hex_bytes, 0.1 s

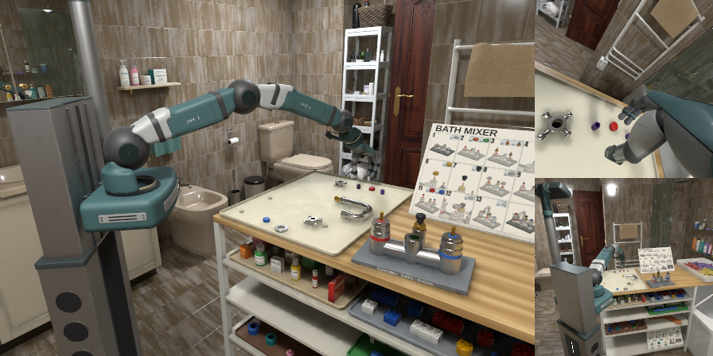R 333 409 1237, 0 100 -1, 91 1 42, 52, tips 15 13 125, 24 80 126, 7 80 126. Base. Camera 1359, -1 31 95, 100 4 0

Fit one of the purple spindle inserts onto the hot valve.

84281D84F80080080076F800800800800800800800800800800800800
